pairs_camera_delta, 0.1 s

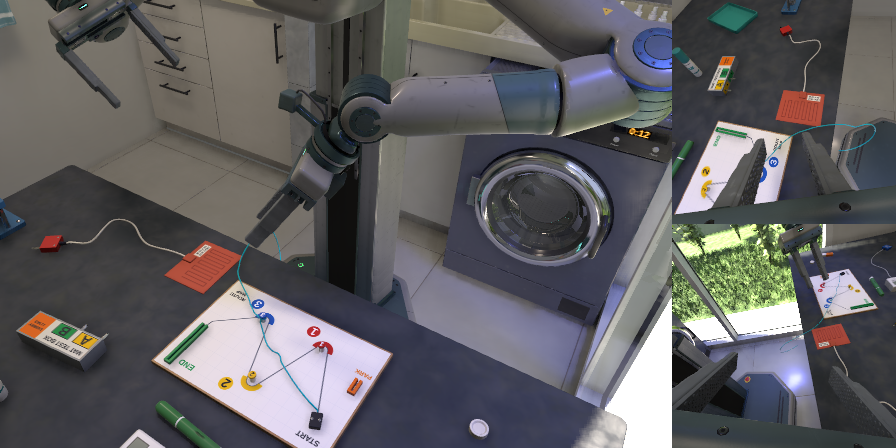R -355 -268 970, 66 74 15, -65 66 -38, 128. L -116 4 812, -60 59 54, 17 -57 81, 50. Base. Camera 651, 1 -78 -62

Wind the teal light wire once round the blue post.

R: position x=+0 y=+0 z=+0 rotation rx=+0.0 ry=+0.0 rz=+0.1 | L: position x=+8 y=-17 z=-2 rotation rx=+3.6 ry=-9.0 rz=-0.8
